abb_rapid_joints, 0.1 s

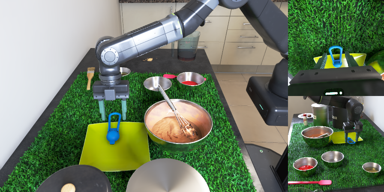R joints -20 66 40 12 71 -79, 739 223 51, -2 20 -98, -100 -9 0, 59. Torso joints 449. Camera 588 759 509, 7 -82 -57, -100 -7 -2
MoveAbsJ [-19.7,65.7,40.2,12.1,71.3,-79.1], vmax, fine, tool0;
g_MoveTo 59.4;
Set_torso [448.6];

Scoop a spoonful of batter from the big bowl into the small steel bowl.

MoveAbsJ [-16.3,65.6,41.1,19.4,70.5,-85.1], vmax, fine, tool0;
